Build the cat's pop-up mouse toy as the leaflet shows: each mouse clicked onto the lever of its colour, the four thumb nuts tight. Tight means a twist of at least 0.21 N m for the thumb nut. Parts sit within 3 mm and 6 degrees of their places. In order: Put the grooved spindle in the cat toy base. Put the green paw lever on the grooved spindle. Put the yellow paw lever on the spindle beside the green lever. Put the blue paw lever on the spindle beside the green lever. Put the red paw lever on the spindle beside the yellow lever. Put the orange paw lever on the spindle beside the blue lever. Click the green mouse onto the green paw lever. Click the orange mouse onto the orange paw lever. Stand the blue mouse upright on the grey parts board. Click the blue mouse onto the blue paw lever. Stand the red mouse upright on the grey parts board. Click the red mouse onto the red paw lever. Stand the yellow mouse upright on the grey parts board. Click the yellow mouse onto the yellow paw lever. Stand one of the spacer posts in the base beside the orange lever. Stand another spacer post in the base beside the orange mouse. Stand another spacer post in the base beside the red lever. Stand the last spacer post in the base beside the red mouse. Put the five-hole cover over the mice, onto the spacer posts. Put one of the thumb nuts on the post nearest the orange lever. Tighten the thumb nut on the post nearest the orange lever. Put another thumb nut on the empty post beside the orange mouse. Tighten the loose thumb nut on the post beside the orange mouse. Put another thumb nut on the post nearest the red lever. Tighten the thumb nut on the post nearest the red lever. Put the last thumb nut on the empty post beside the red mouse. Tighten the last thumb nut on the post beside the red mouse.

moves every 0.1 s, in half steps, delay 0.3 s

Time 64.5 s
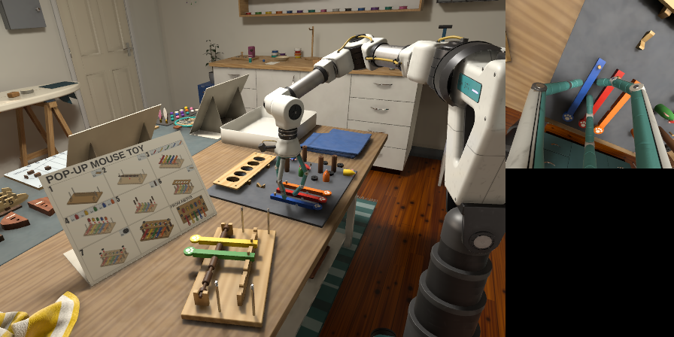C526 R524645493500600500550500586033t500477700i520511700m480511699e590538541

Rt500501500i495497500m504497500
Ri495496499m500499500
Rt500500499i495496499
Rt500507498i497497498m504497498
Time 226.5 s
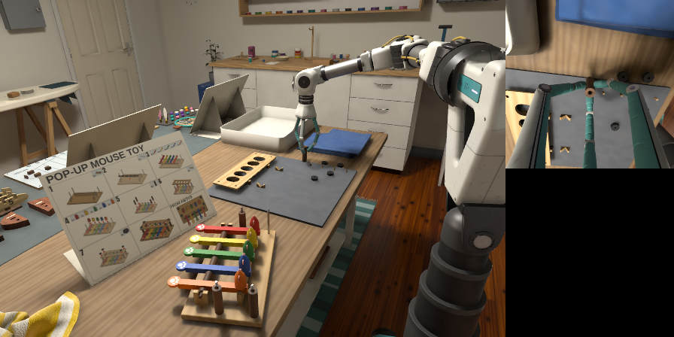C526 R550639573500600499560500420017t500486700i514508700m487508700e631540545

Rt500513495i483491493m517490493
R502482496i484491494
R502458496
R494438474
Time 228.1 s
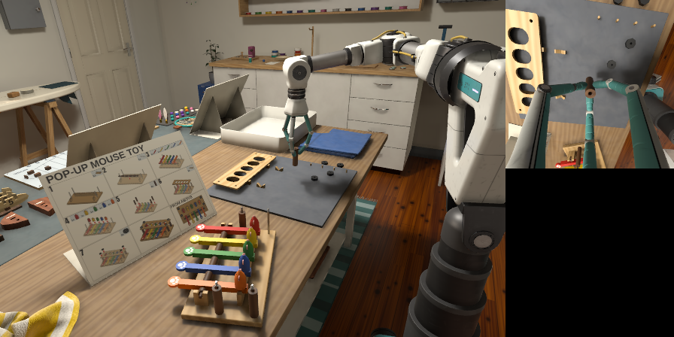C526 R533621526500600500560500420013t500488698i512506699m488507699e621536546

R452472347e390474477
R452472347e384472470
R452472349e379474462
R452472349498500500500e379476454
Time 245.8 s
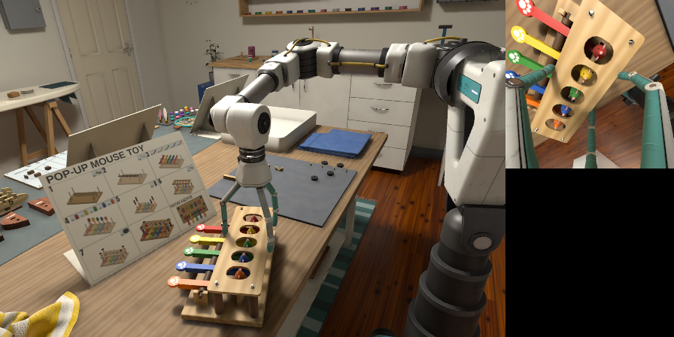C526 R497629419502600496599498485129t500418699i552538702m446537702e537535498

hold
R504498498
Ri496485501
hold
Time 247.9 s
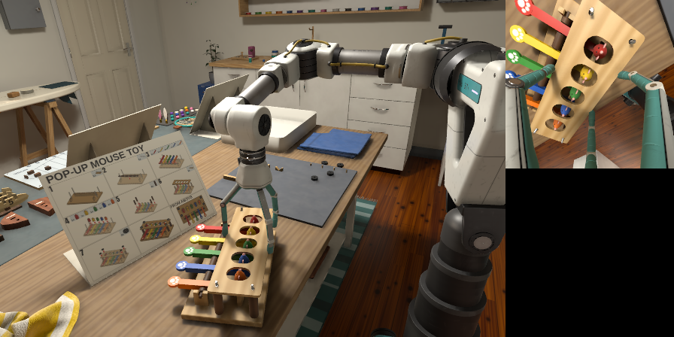C526 R497630419501600496599498485130t500417698i553538702m446538702e536536498

Rt500513502i497492501m503492501
Rt500503500i500498500m501498500
Rt500499500i501500500m499500500
Rt500499500i502500500m499501500
Rt500499500i502500500m498501500
R500498498t500498500i503501500m497501500
Rt500494501i512504500m489504500
Rt500496501i519505499m486504499
Rt500500501i514503498m488502498
Rt500504500i506500498m493500498
R502498498m496500499
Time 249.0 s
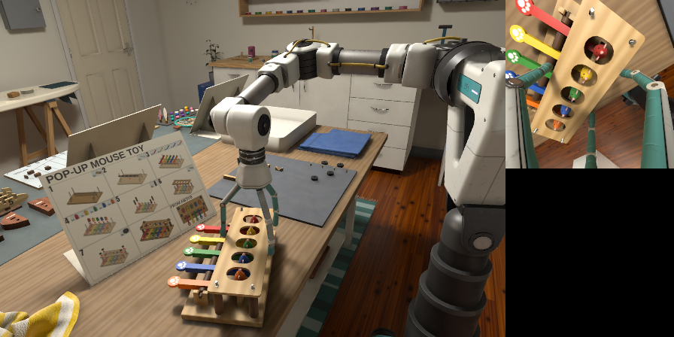C526 R497630419502600496599498485147t500411699i563542702m437542702e536536498

Rt500502500i501500499
R502492498m498500499
R502470500
R504448504500496500500
R510434516500488502500
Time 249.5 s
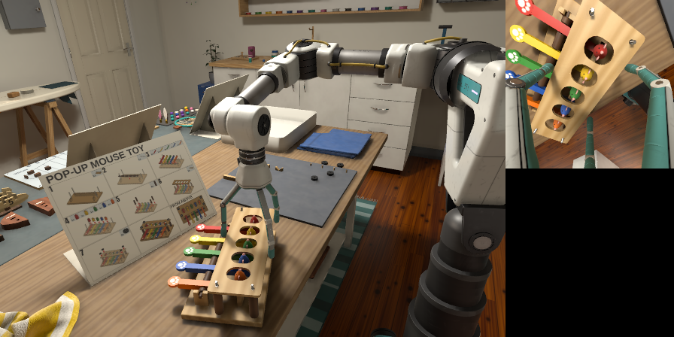C526 R497630419502600496599498486157t500414699i573543700m427542700e536536498

R520436534500478502500t500504500i497497500m504498500
R529450552500468502500t500510500i492495500m509495500
R535470564500460500500t500512500i490494500m511494500
R539488571502456500500t500512500i489494500m511494500
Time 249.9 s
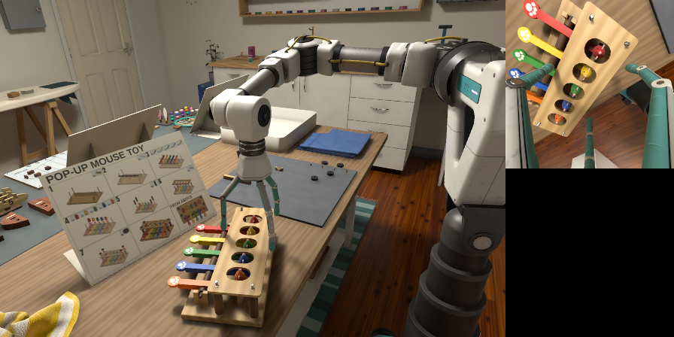C526 R498624420501600496599498488158t500414699i573543699m426542699e537533500

R541502575502454502500t500512500i489494500m511494500
R541510575502452502500t500512500i489494500m511494500
R541512575500452502500t500512500i489494500m511494500
R539514575500452500500t500512500i489494500m511494500e563506561
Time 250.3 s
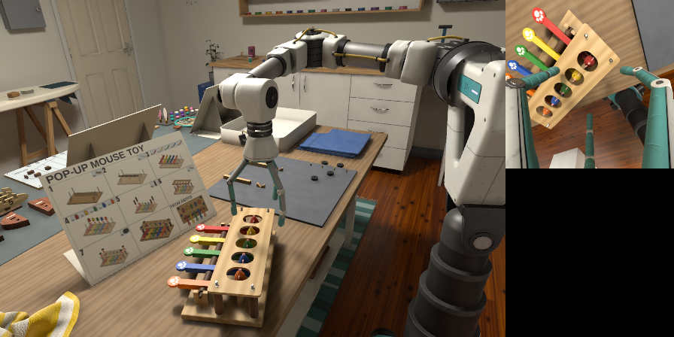C526 R503618430501600496600499508130t500428700i562536699m438535699e544530509

R541514575500452500500t500512500i489494500m511494500
R541512575502452502500t500512500i490493500m511494500
R541512573502452502500t500512500i490494500m510494500
R541512575502452502500t500512500i490494500m510494500
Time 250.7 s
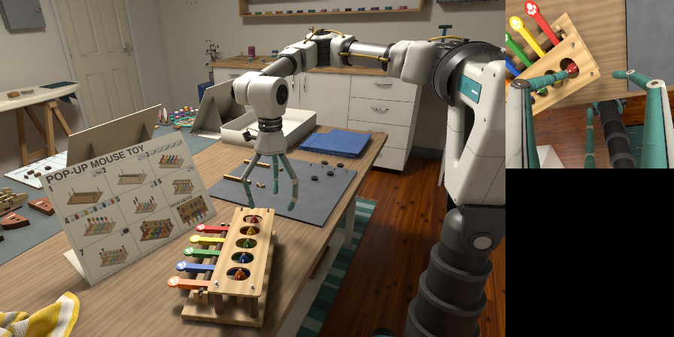C526 R509620443501600496594501535097t500445700i548528699m453527699e554531520

R541514575502452500500t500512500i490494500m510494500
R539514575502452500500t500512500i490494500m510494500
R539514573502452502500t500502500i497498500m502498500
R539512573500454502500t500507498i491495498m509495498e583506541
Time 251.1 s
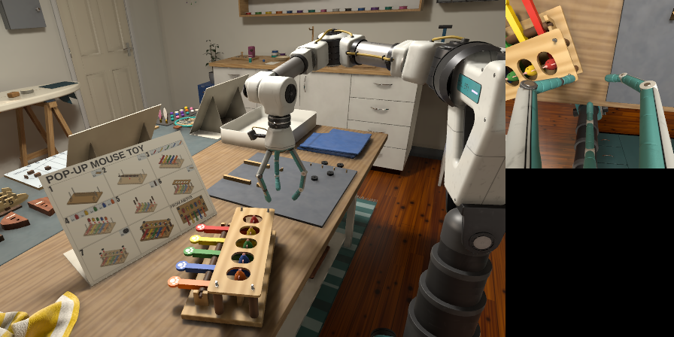C526 R516623457501600497578501562061t500464700i533519699m468519699e569533531

R541512575500454502500t500502500i497499500m502499500e585504537
R541512575502452500500t500504500i496498500m504498500
R541512575502452500500t500498501i502501501m498501501
R539512575502452500500t500499501i500500501m499500501
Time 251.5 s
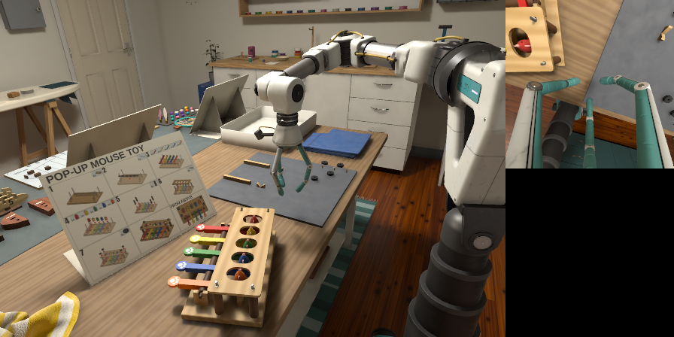C526 R522625469500600497561502579044t500471699i525514699m475514699e578534536

R541514575502452500500t500499500
R541514575502452502500
R541514575502452502500
R541512575500452500500
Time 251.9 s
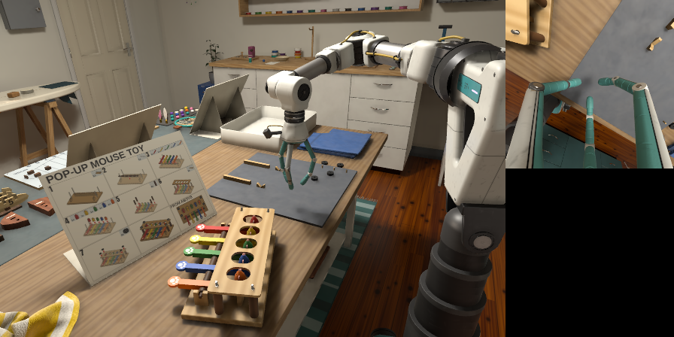C526 R528627482501600498538502593040t500473700i523513699m477513699e592535542

R541512573500452500500
R539512575502452500500
R539512575502452502500
R539512575502452500500
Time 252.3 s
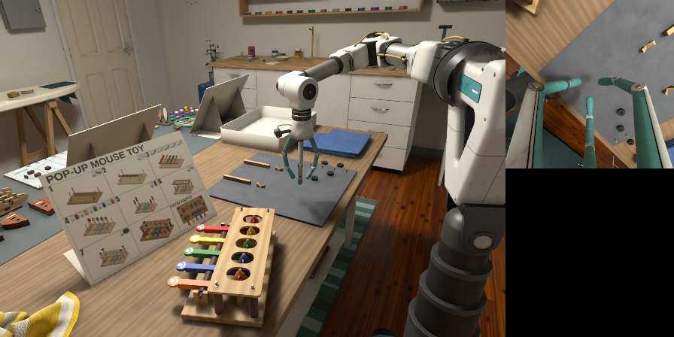C526 R535630495500600498511502599040t500473699i523513700m477513700e606537545

R541512575502452500500
R541512575502452500500
R541514575502452500500
R539516573502454500500
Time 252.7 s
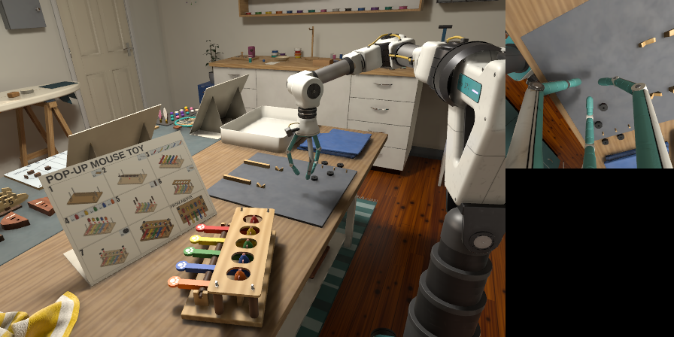C526 R541633508500600499483501599040t500473699i523513700m477513700e619539546

R537520570502456500500
R533528560502462500500
R527530546502470500500
R516522528500482500500
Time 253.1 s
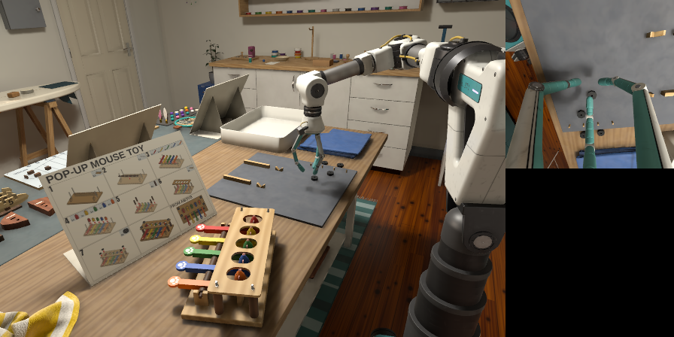C526 R548635520500600499457501590040t500473699i523513700m477513700e630540545

hold
R504502504500496500500
hold
hold
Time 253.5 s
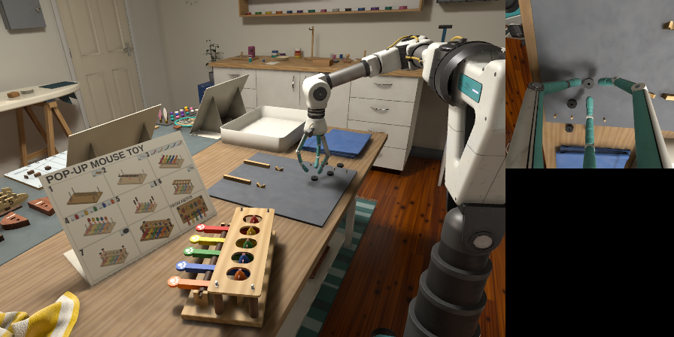C526 R552640529500600500441500581040t500473699i523513700m477513700e636540544

R502514494
R504530492502502502500
R504544492
R504544496
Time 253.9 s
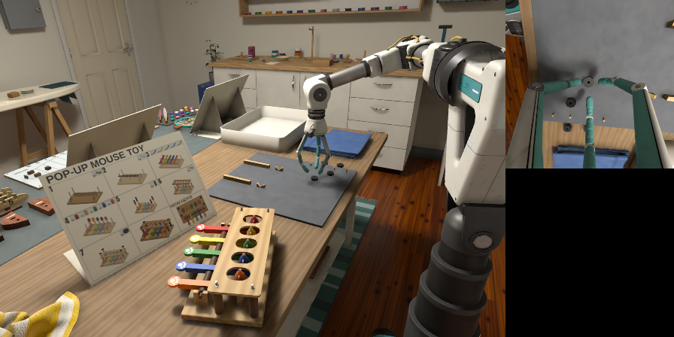C526 R553641530500600500440500580040t500473699i523513700m477513700e636541544

R502532496
Rt500502501i497498500m503499500
R502506498500498500500t500508501i495497500m508496500
R502500498t500511500i495497500m509495500
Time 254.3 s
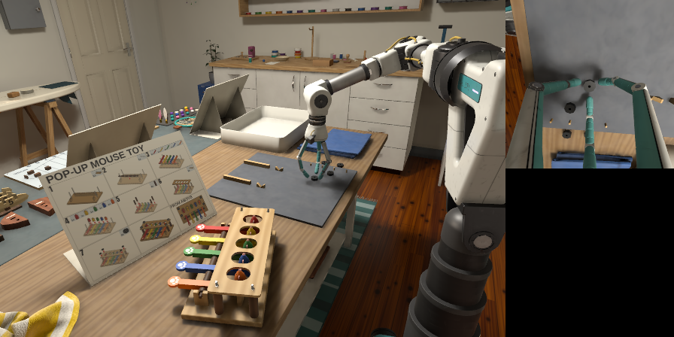C526 R553647529500600500441500580040t500473699i523513700m477513700e635541544

Rt500507500i495497500m505497500
Rt500502499i498499499m502499499
Rt500505498i493496497m507496497
Rt500510496i488493495m512493495
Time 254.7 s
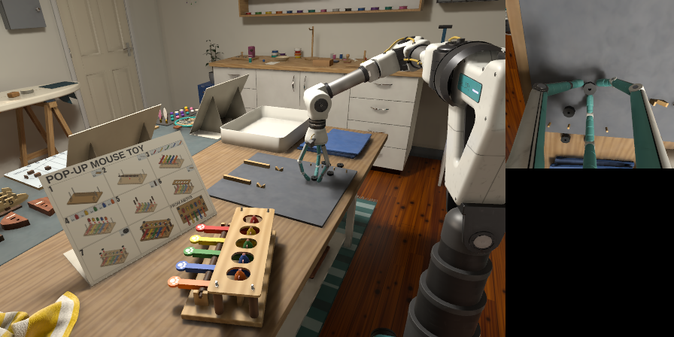C526 R553649529500600500440500580026t500481700i518511700m484510700e634541545

Rt500512496i486492495m514491495
hold
Rt500510497i487491496
hold
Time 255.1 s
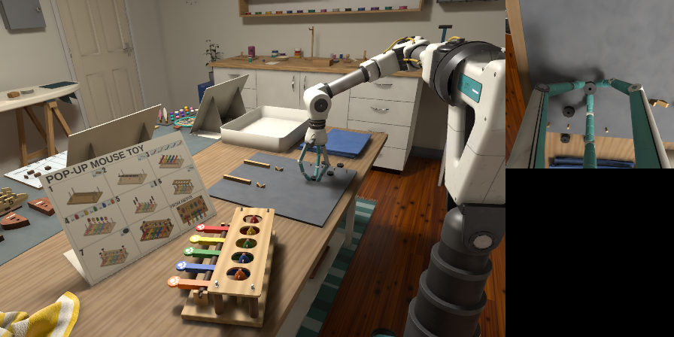C526 R553649529500600500440500580022t500483699i516510699m485509699e634541545

R500482496
R500458494
R488440470500494500500
R467434430500482500500
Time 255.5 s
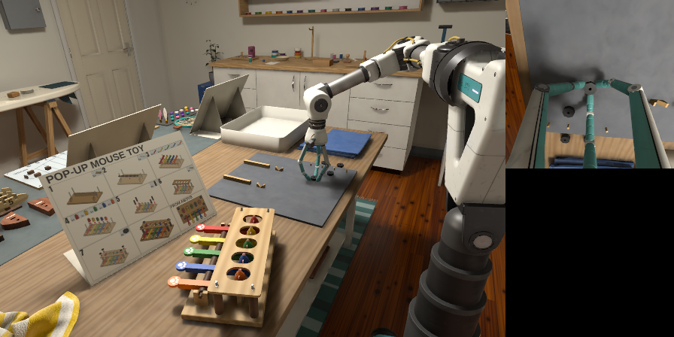C526 R553649529500600500440500580022t500483699i516510699m486509699e634541545

R447440393500470500500e426490511
R434452369502462500500
R432460361502460500500
R432466357500460498500
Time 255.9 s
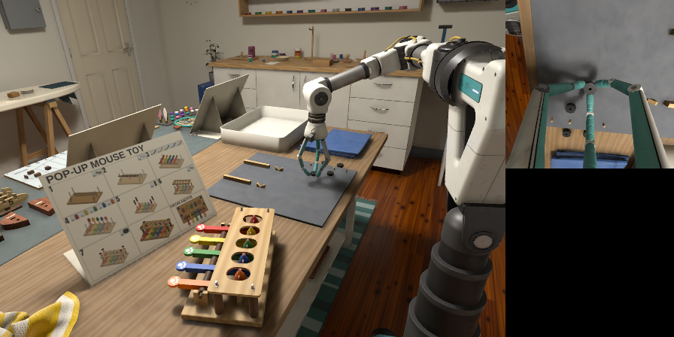C526 R551642525499600500437500578022t500483699i516510699m486509699e633541545

R430468355500460498500
R430468353498460500500e350480474
R430468353498458500500
R430468355498458500500m512490495
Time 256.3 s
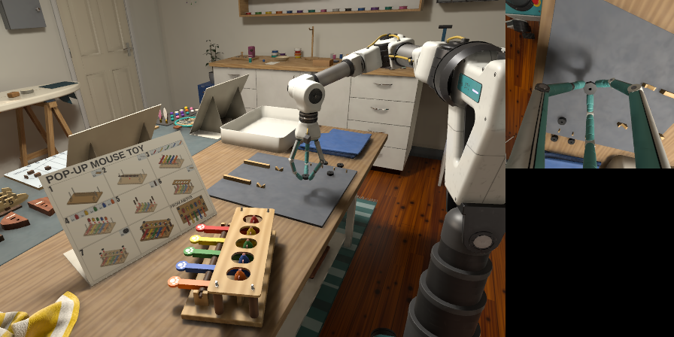C526 R538634501500600501420499560022t500483699i516509699m486509699e607538545

R430468355500460500500
R430468355500460500500
R430468355500460502500e365484424
R430468355498458502500e371482412
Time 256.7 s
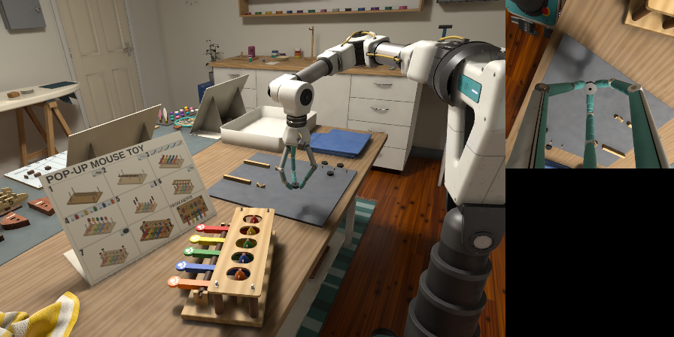C526 R528630480500600501409500542022t500483699i516509699m486509699e588535540

R430468355498458502500
R430468355498458500500
R432468355500460500500
R430468355500460502500
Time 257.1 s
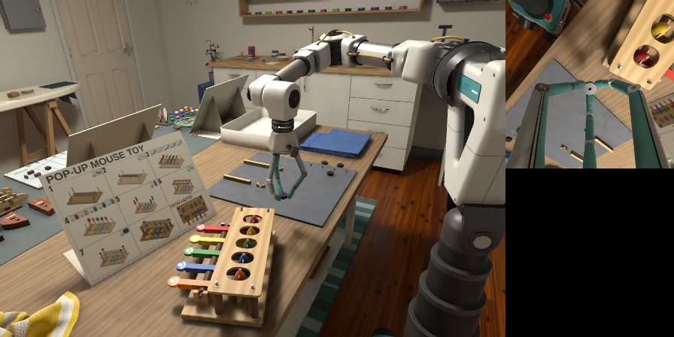C526 R514625454500600501401500517022t500483699i515509699m485508699e558531523

R430468355500460502500
R430468355498460502500e420492375
R430468355498460500500
R430468355500458502500
